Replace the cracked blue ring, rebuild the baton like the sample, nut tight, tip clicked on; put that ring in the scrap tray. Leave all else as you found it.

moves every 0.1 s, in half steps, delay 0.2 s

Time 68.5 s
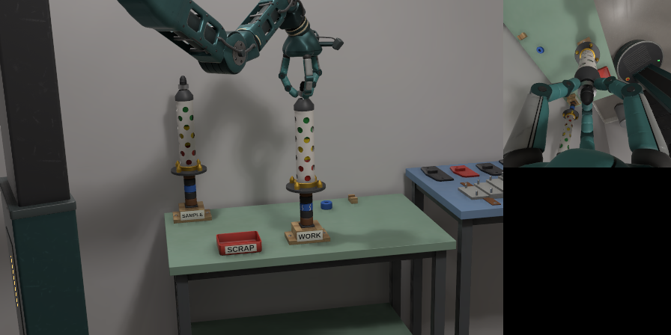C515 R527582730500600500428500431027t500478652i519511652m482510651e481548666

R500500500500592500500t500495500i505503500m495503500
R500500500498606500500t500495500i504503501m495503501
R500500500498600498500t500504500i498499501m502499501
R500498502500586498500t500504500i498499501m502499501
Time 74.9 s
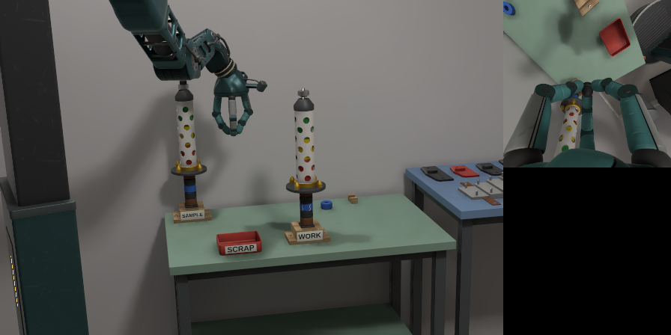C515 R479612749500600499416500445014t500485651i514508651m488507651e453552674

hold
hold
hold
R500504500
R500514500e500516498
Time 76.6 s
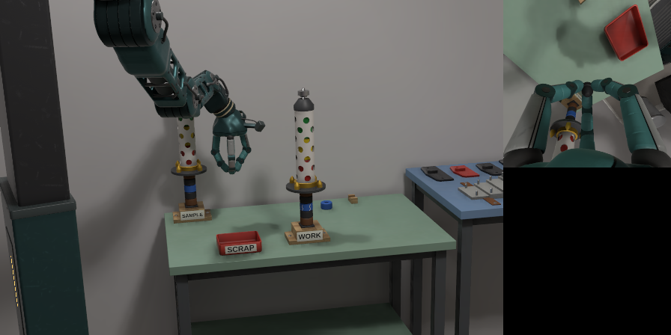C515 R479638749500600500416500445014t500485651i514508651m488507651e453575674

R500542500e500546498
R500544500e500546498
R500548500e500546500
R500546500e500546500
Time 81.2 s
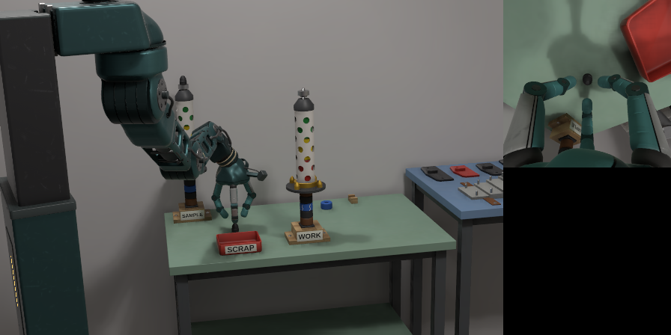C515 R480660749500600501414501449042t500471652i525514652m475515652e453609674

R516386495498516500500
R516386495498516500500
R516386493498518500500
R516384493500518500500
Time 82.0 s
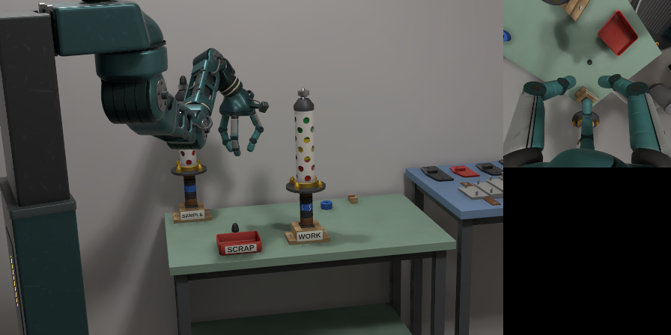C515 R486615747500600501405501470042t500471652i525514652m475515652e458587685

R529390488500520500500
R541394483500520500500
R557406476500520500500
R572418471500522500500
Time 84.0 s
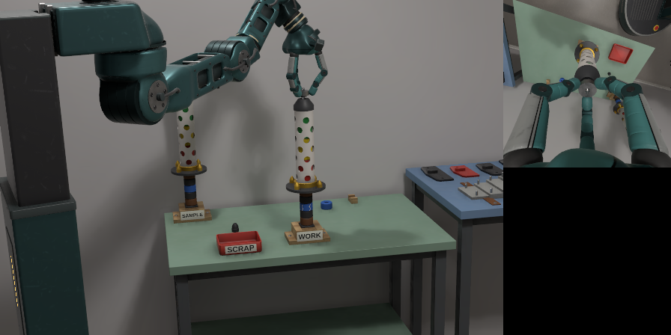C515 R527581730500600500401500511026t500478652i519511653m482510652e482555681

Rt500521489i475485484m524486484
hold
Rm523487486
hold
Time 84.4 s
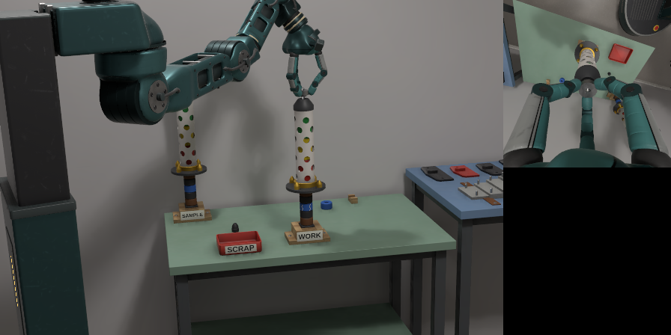C515 R527581730500600500401500511022t500481651i518510652m484509651e482555681

hold
R500498500500488500500
R500500500500472500500
R500500500500450500500
R500500500500434500500
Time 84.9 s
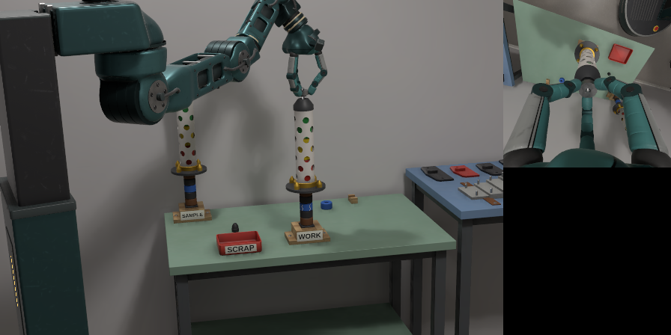C515 R527581730500600500400500505022t500481651i518510652m484509651e482557680

R500500500500424500500
R500500500500426500500
R500500498502442500500
R500498498502460500500
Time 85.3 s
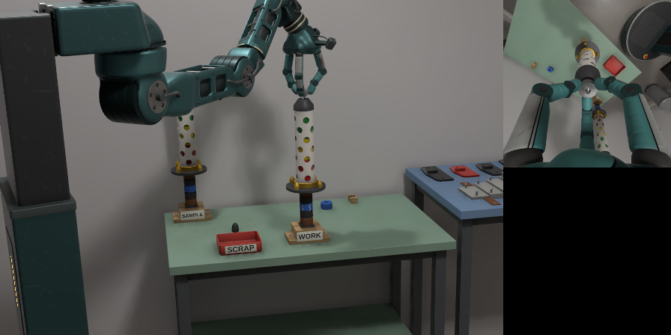C515 R527581730500600500409500459022t500481651i518510652m484509651e485566679

R500496500500480500500
R500494500
R500494500
Ri475484484
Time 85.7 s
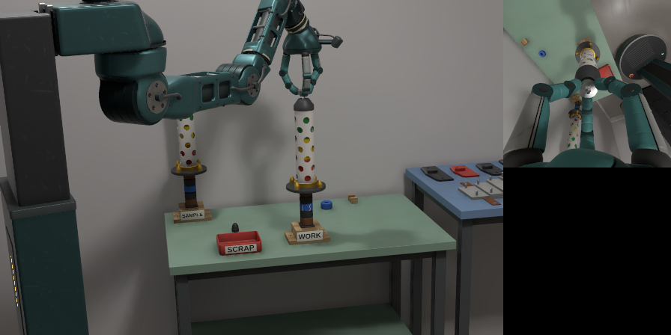C515 R527581730500600500422500437022t500481651i518510652m484509651e487567677

hold
hold
R500476500
R498452500i475484483
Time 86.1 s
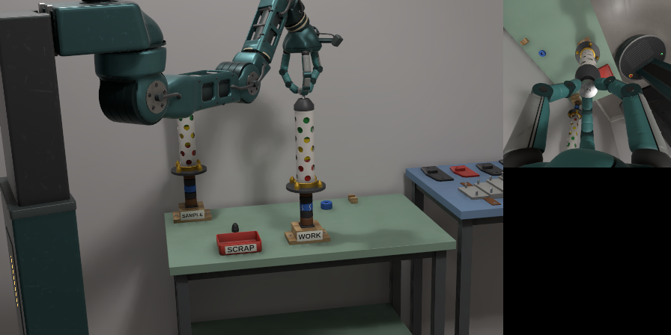C515 R527580730500600500422500438022t500481651i518510652m484509651e487567677

R492442499i475484483
R482450499i475484483
R454462503500506500500i475484483m522488486
R426478507500510500500i475484483m522488486
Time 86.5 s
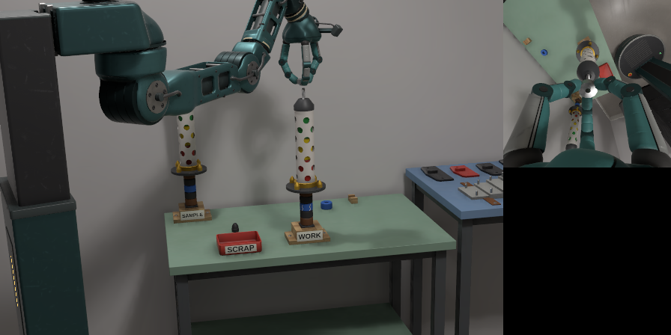C515 R526571730500600500422500438022t500481651i518510652m484509651e487558678

R410510510500512500500i475484483m522488486
R410540510500514500500i475484483m522488486
R424572507498514500500i475484483m522488486
R440592504498514500500i475484483m522488486
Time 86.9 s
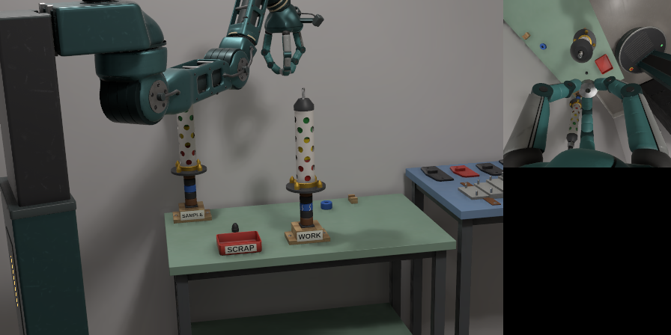C515 R511570731500600501418501443022t500481651i518510651m484509651e477565683

R450604503498512502500i475484483m522488486
R452606503500512502500i475484483m522488486
R452604503500512500500i475484483m522488486
R452604503500512500500i475484483m522488486
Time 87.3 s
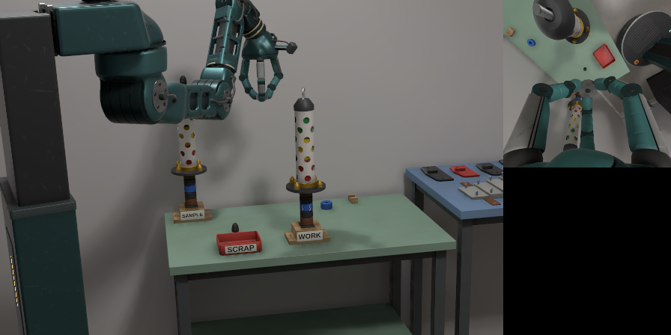C515 R499589732500600500412500452022t500481651i518510651m484509651e468584683

R452604505498512500500i475484483m522488486
R452606505498512500500i475484483m522488486
R450606503500512500500i475484483m522488486
R450604503500512500500i475484483m522488486
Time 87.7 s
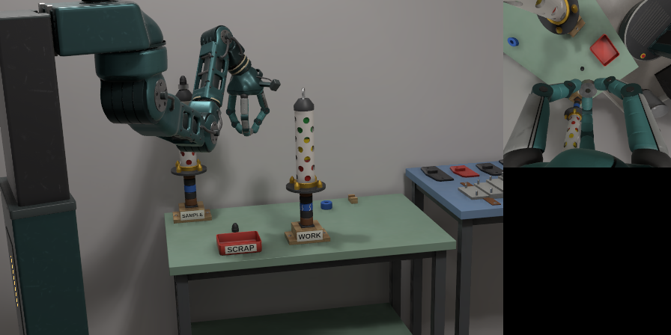C515 R487614733500600500408500461022t500481651i518510651m484509651e459600679

R452602503500512500500i475484483m522488486
R452604503500512500500i475483483m522488486
R452604503500512500500i475483483m522488486
R452606505500512500500i475483483m522488486
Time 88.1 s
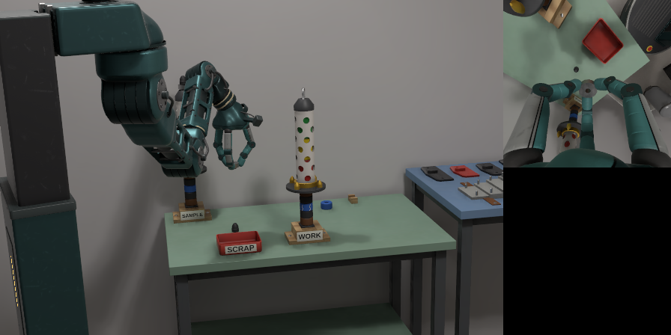C515 R477636734500600500405500469022t500481651i518510651m484509651e452612673

R452604505500512500500i475483483
R452602503502512500500i475483483
R458592503502510500500i475483483
R468582502500508500500i476483483
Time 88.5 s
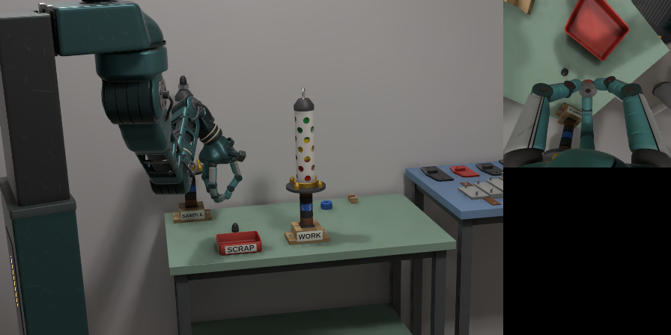C515 R468655735500600500403500477022t500481651i518510651m484509651e445618668

R480566501t501519490i476483483
R490556501t501519490i475483483m522488487
R498540500t501519490i476483483m522488487
R500528500t500515493i481487488m517491491
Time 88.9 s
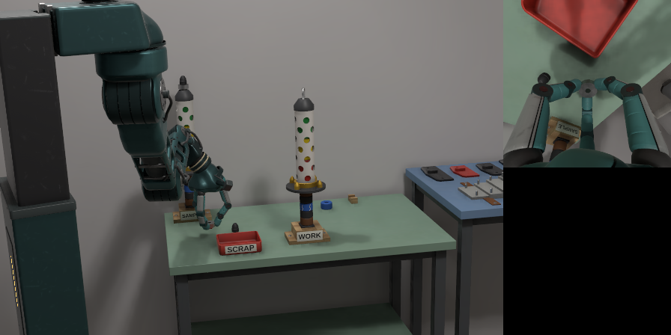C515 R462672735500600500402500481022t500481651i518510651m484509651e443620666

Rt500505498i493495497m506497497
R500504498t500499500i501500500m499500500
Rt500499500
Rt500499500i501501500m499501500
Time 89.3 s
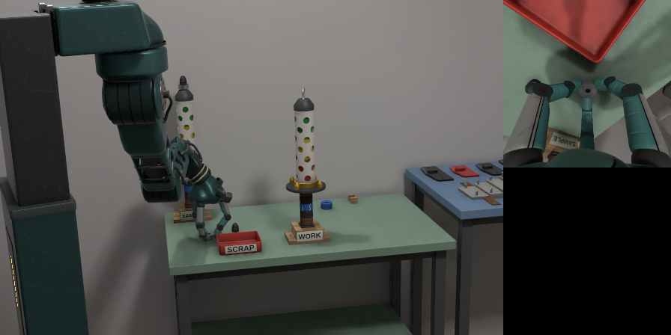C515 R462677736500600500402500481024t500480652i519511652m483510651e443620666

Rt500498500i501501500m499501500
Rt500494500i505503500m495503500
Rt500493500i506503500m494504500
Ri504502500
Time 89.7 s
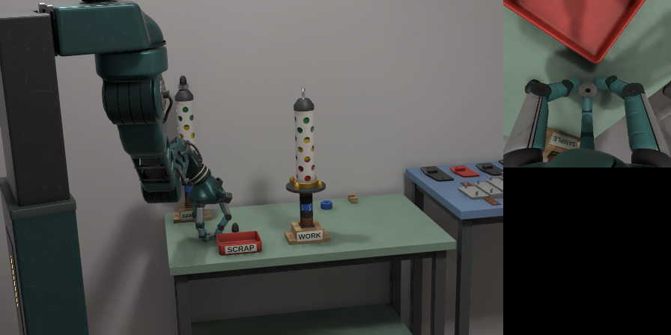C515 R462677735500600500402500481034t500475652i523513652m479512652e443620666

hold
R500498500t500499500
R500494502
R500490502m499501500
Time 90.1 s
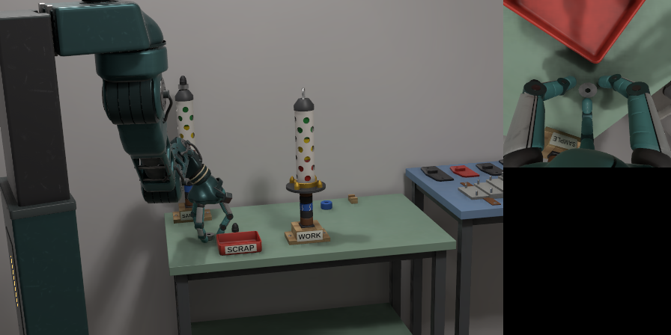C515 R462677735500600500402500481041t500471652i525515652m476514652e443620666

hold
hold
hold
R502476498t500493500i506503500m494503500
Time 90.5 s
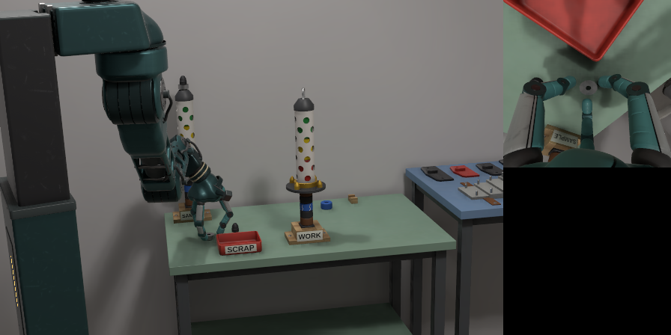C515 R462676736500600500402500481042t500471652i525515652m475515652e443620666

R508450493502500500500t500488500i510506500m490506500
R523428482508498499500t500487500i511506500m489506500
R540418469514494499500
R555414460518492497500
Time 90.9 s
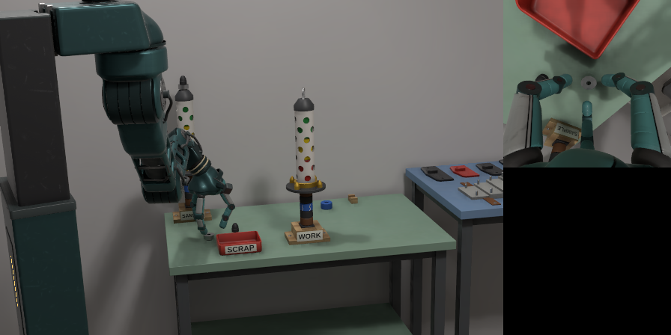C515 R464667734500600502402501481062t500460652i534519652m466519652e444622664

R563416456520490497500
R567418453520490497500
R567420453520490497500
R567420453520490495500
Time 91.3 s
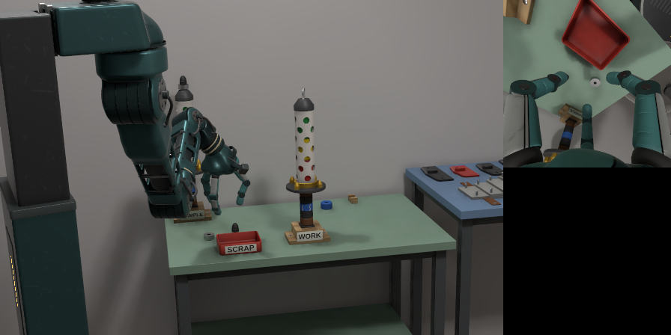C515 R477649726502599517403506475070t500456652i537521652m463521652e449628656

R567420453520490495500
R565418454520492497500
R567418455520492497500
R570418463520490497500
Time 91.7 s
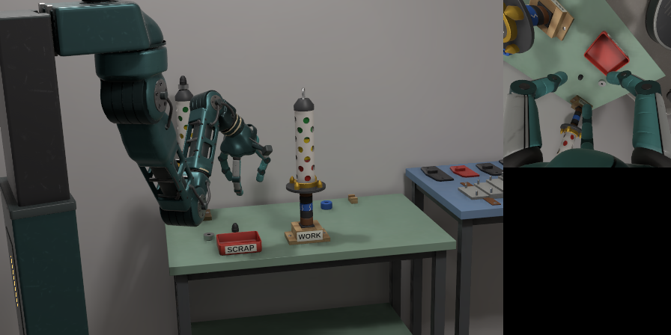C515 R490632716503595532406513470070t500456652i537521652m463521652e458629652

R572418471522490497500
R575418481522490497500
R578420491522490497500
R580422503522490497500
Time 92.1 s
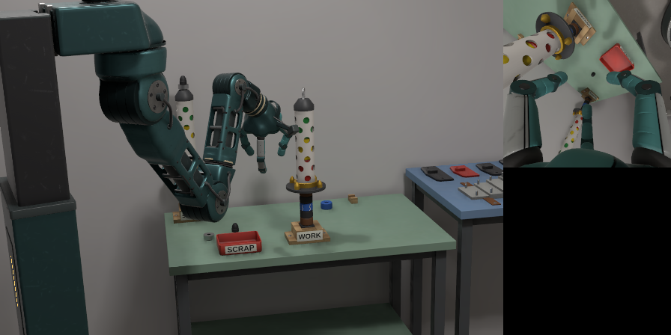C515 R508612710503588548409522465070t500456652i537521652m463522652e471625652

R581426513522490497500
R572436521520492497500
R560452530516494497500
R539480542512496497500
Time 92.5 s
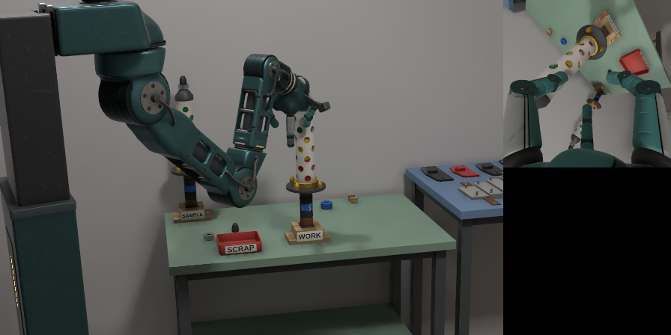C515 R522599713501581559412528463070t500456652i537521652m463522652e486616652

R519504549t500502500i498499500m502499500
R505520550t500508500i493496500m507496500
R501522544t500512500i490494500m510494500
R500516526t500508500i494497500m506496500
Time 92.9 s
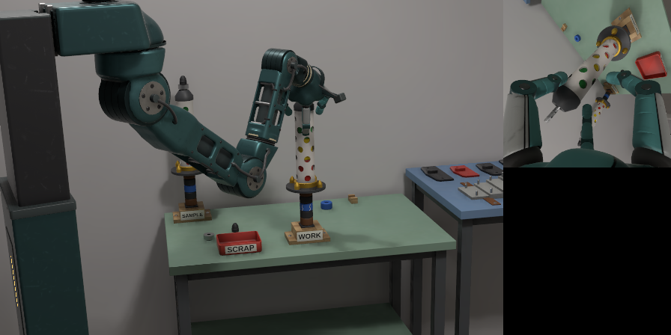C515 R527598722500578563413531462065t500459652i535520652m465520652e487614654

Rt500502499i497498499
Rt500504498i495497498m507496498
Rt500505498i494496498m508495497
Rt500508498i493496498m510494497
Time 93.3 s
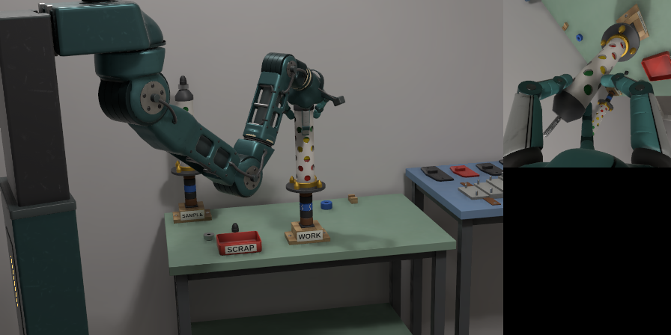C515 R527599725501578563413531463052t500465652i528516651m470518652e486614654

Ri495497499
hold
hold
R500482500
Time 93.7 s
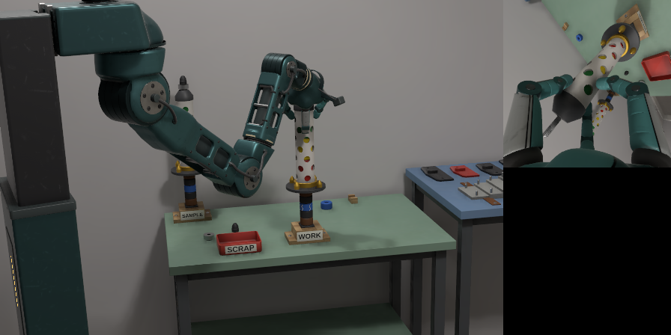C515 R527599725501578563413531463045t500466652i521512650m470517652e486614654

R500460500
R500432502
R500416500
R498408498
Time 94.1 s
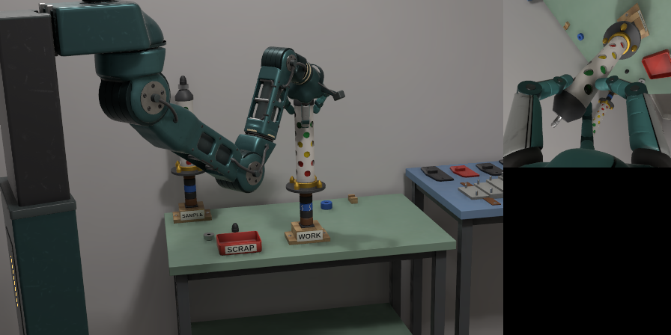C515 R527593726501578563413531463045t500466652i520512649m470517652e488609657

R500408498
R500408500
R500410500
R498410500
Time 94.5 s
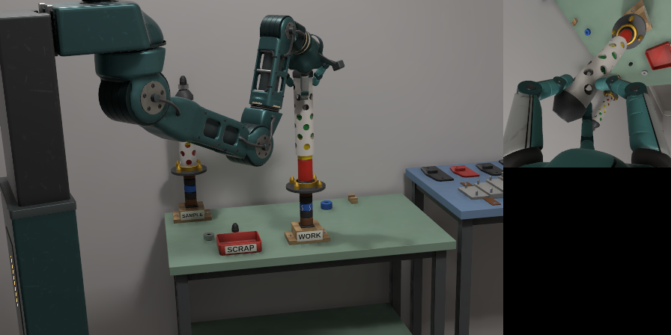C515 R527574726501578563413531463045t500466652i520512649m470517652e494595663

R500410498
R500408498
R500408498502500500500
R500410500
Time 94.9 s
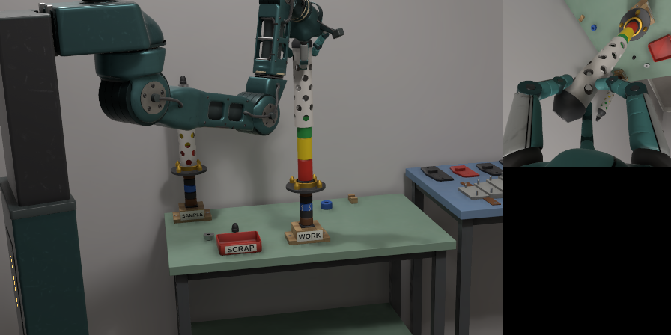C515 R527555726501578563413531462045t500466652i520512649m470517652e497578667

R500412500
R500418498
R500426498
R508444499
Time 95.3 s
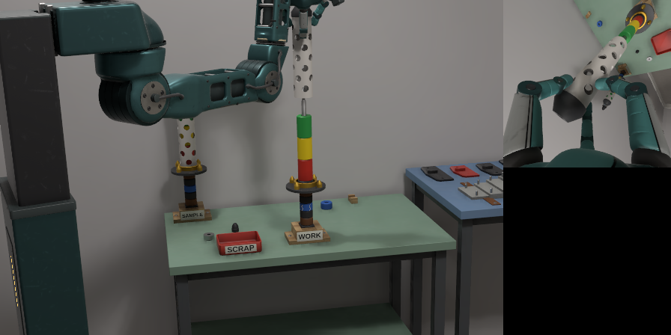C515 R527537726501578563413531462045t500466652i520512649m470517652e499561669

R520460501502502498500
R540476501500506500500
R556486504500510500500
R560510504502512500500
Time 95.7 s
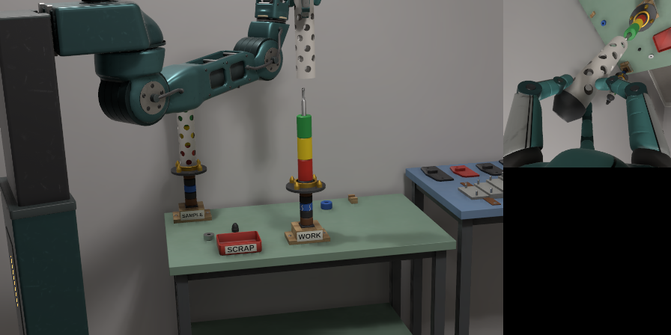C515 R531528726502578563412531464045t500466652i520512649m470517652e500551667

R552536503502512498500
R544568503500512500500
R538590503500512500500
R534604504500514500500
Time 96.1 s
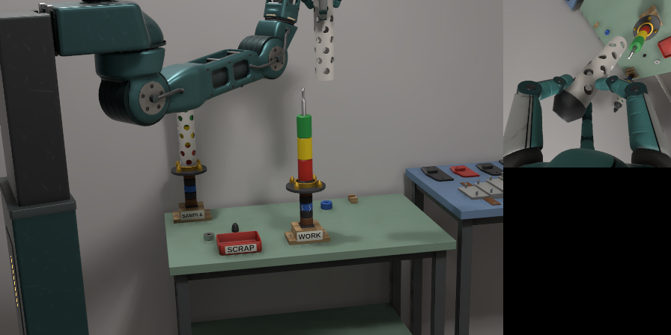C515 R543535727507578563409531471045t500466652i520512649m470517652e502555665

R534608502500514498500
R532608502500512500500
R532608502500512500500
R534606502500514500500
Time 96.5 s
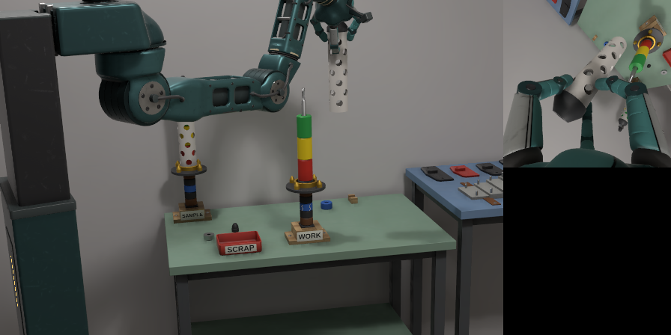C515 R551557727513578562407531480045t500466652i520512649m470517652e502574664

R534608502500514500500
R534608502500512500500
R534608502500512498500
R534606502500512500500
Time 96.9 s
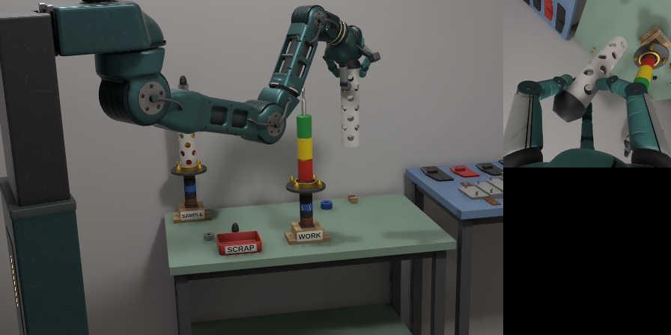C515 R559583728519578560406531490045t500466652i520512649m470517652e499590661

R534608502500514500500
R534606502502514498500
R534608502502514498500
R534606502500512500500
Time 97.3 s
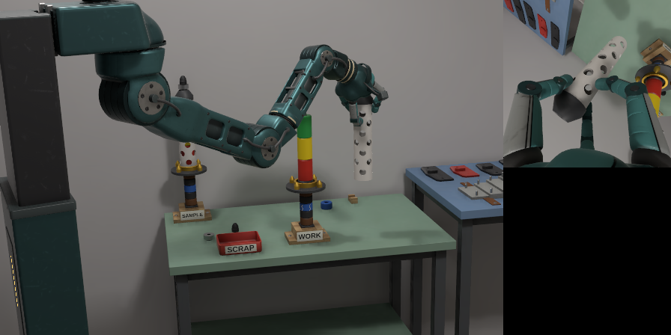C515 R566603729524578558405531498045t500466652i520512649m470517652e495601657

R532602502500512500500
R526588500500510500500
R518576501500508500500
R510558499
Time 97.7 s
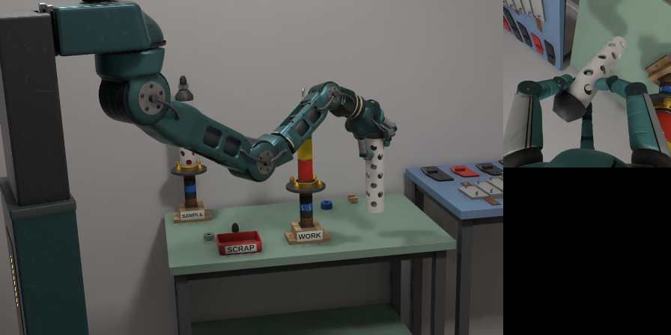C515 R572625729528578556405531505045t500466652i520512649m470517652e493606655

R504548500
R502536500
R500524498
R500512498
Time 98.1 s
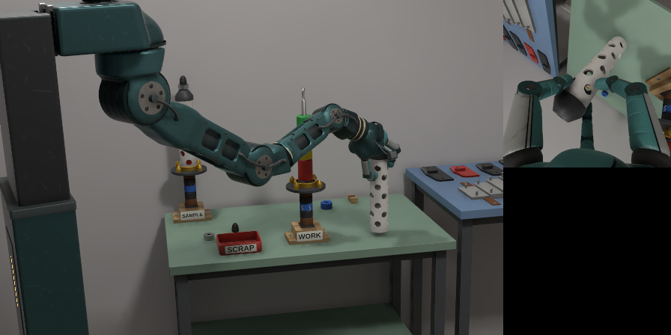C515 R574635729530578555405531507045t500466652i520512649m470517652e493608654

Rt500505499m507495498
R500502500t500502500m502498500
Rt500499500m499500500
Rt500499500i501501500m499501500
